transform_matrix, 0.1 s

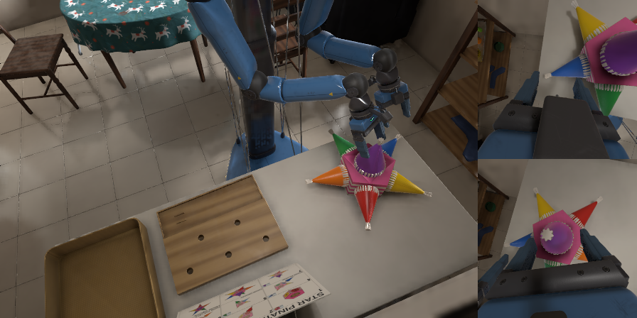R 475 177 224, 47 22 -85, 43 -90 1, 86. L 391 336 187, 47 18 -86, -1 -98 -21, 70. Base. Camera 900 -361 1094, -53 11 -84, 35 93 -10
right matrix: 0.771 0.428 0.471 0.475 0.369 -0.904 0.217 0.177 0.519 0.006 -0.855 0.224; gripper: 0.086
left matrix: 0.882 -0.008 0.471 0.391 -0.105 -0.978 0.180 0.336 0.459 -0.208 -0.864 0.187; gripper: 0.070
base: 0.000 0.000 0.000

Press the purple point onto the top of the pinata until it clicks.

right matrix: 0.772 0.428 0.470 0.457 0.370 -0.904 0.216 0.136 0.517 0.007 -0.856 0.245
left matrix: 0.882 -0.008 0.471 0.390 -0.105 -0.978 0.181 0.335 0.459 -0.209 -0.863 0.188
